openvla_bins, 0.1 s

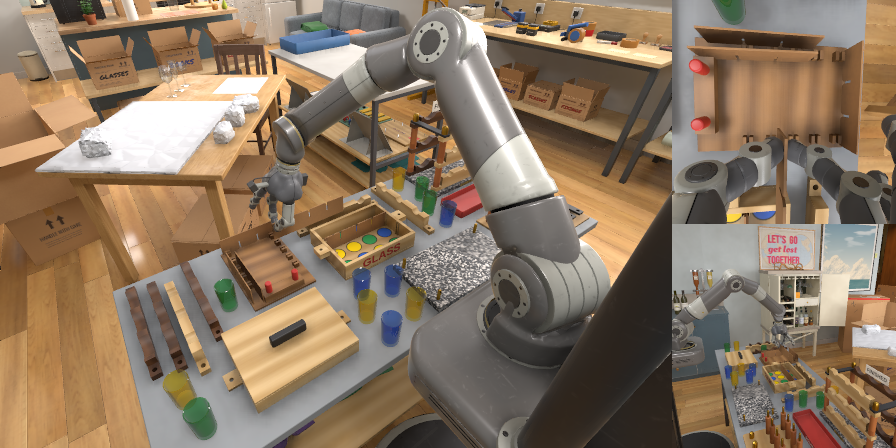R -165 -4 1035, -24 77 59, -53 -61 59, 0, tips 0 -11 175, 30 98 175, 0 9 177, -30 95 176. Base. Camera 784, -3 -79 -62

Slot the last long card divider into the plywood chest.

151 128 127 128 128 128 0 128 128 128 128 128 128 128 128 128 128 128 128 128 128 128
